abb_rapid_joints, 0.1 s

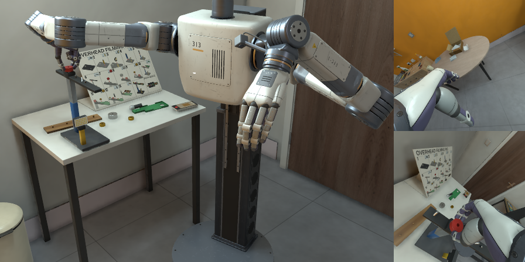R joints 101 20 91 94 -137 -78 84, 159 -655 313, 0 0 -100, -98 20 0, 27, tips 15 25 124, 24 67 125, 6 67 125, -9 40 58, -21 40 52. L joints 69 64 -33 112 70 -99 35, 521 347 433, 0 0 -100, -100 0 0, 96, tips 15 12 123, 21 -106 124, 4 -106 125, -13 -107 122, -28 -104 102. Torso joints 713. Base. Camera 1275 678 841, -76 -48 -45, -54 84 0
T_ROB_R: MoveAbsJ [101.5,20.1,90.7,94.4,-137.5,-78.1,83.5], vmax, fine, tool0;
T_ROB_R: g_MoveTo 27.3;
T_ROB_R: Set_thumb [14.7,24.7,124.2];
T_ROB_R: Set_index [24.0,67.0,125.0];
T_ROB_R: Set_middle [5.9,67.1,125.1];
T_ROB_R: Set_ring [-9.5,40.2,57.6];
T_ROB_R: Set_little [-21.2,39.9,52.3];
T_ROB_L: MoveAbsJ [68.5,64.2,-33.4,112.0,70.0,-98.7,34.5], vmax, fine, tool0;
T_ROB_L: g_MoveTo 96.0;
T_ROB_L: Set_thumb [15.1,12.0,123.1];
T_ROB_L: Set_index [21.1,-105.7,124.2];
T_ROB_L: Set_middle [4.0,-106.2,125.3];
T_ROB_L: Set_ring [-12.5,-106.9,121.5];
T_ROB_L: Set_little [-28.1,-104.4,102.2];
Set_torso [712.5];
Set_base [0.0,0.0,0.0];

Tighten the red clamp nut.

T_ROB_R: MoveAbsJ [100.6,29.0,89.7,83.9,-135.1,-97.5,106.8], vmax, fine, tool0;
T_ROB_R: g_MoveTo 12.3;
T_ROB_R: Set_thumb [16.7,41.4,120.1];
T_ROB_R: Set_index [22.9,59.8,123.1];
T_ROB_R: Set_middle [5.6,58.1,122.0];
T_ROB_R: Set_ring [-10.0,41.0,56.5];
T_ROB_R: Set_little [-21.0,40.4,51.6];
T_ROB_L: MoveAbsJ [68.4,64.2,-33.5,112.0,69.9,-98.6,34.5], vmax, fine, tool0;
